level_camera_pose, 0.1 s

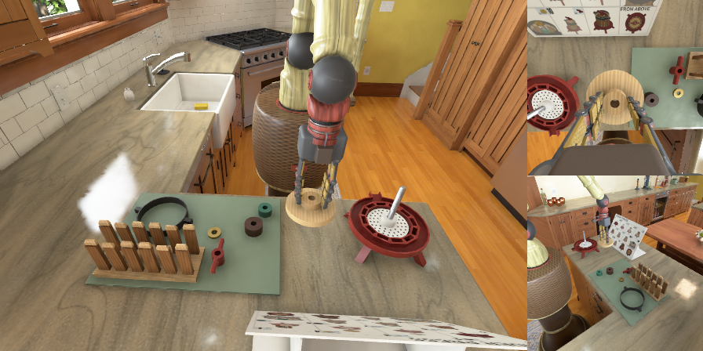R 121 435 476, -1 100 -1, -100 -1 2, 46. Base. Camera 653, 1 62 79, 100 -1 0
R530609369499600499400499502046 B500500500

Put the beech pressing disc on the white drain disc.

R547604372500600500400500502035
